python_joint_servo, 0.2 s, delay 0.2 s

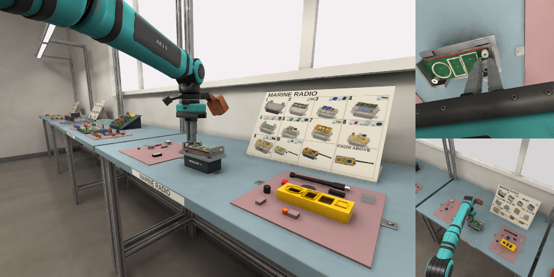R joints -26 7 93 0 80 22, 665 290 93, 0 0 -100, -7 100 0, 11. Camera 277 -254 216, 64 75 -18, 76 -65 -1
arm.servo_j([-0.449, 0.127, 1.618, -0.004, 1.397, 0.383])
arm.gripper.move(0.011)

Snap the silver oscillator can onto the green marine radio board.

arm.servo_j([-0.449, 0.130, 1.645, -0.004, 1.365, 0.383])
arm.gripper.move(0.000)
